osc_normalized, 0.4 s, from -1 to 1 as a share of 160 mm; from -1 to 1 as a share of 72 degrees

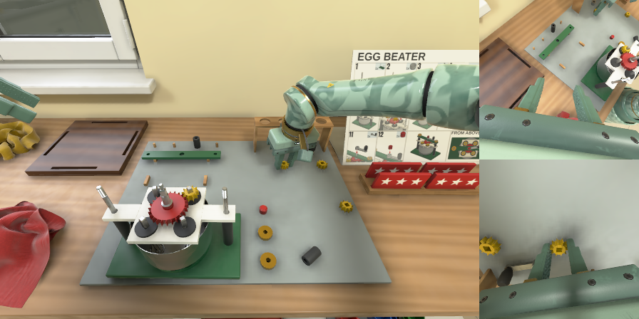R 642 -121 862, 16 5 -99, -29 96 0, 27. L 540 366 1089, 30 -53 -79, -87 -48 0, 50. Base. Head 0 42. Camera 193 0 1279, 74 0 -67, 0 -100 0

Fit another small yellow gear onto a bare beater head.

[-0.001, 0.000, 0.063, 0.000, 0.002, 0.000, 0.69, 0.000, 0.000, 0.000, 0.000, 0.000, 0.000, 0.10, 0.000, 0.000, 0.000, 0.000, 0.000]
